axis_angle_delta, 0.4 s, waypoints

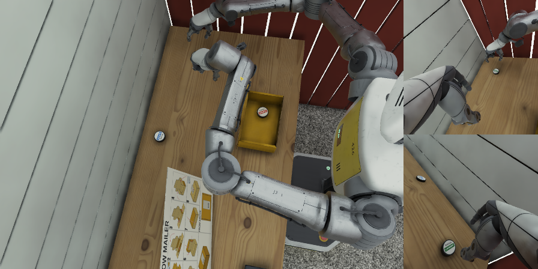R 696 -507 146, 19 8 -98, 89 41 21, 42, tips 12 11 134, 16 91 136, 7 47 80, -11 43 72. L 589 -233 347, -7 4 -100, -83 56 8, 37, tips 13 -14 134, 16 -87 136, 7 -47 80, -11 -44 71. Base. Camera 428 355 1388, 13 -31 -94, -98 -18 -7

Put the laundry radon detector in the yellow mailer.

right position: 0.0 0.0 0.0; gripper: 4.2; thumb: 0.0 0.0 0.0; index: 0.0 0.1 0.0; middle: 0.0 0.0 0.0; ring: 0.0 0.0 -0.1
left position: 9.5 6.7 -9.0; rotation: -0.04 -0.14 0.99 12.3; gripper: 3.8; thumb: 0.0 0.1 0.0; index: 0.0 -0.1 0.0; middle: 0.0 0.1 0.0; ring: 0.0 0.0 -0.1
base: 0.0 0.0 0.0
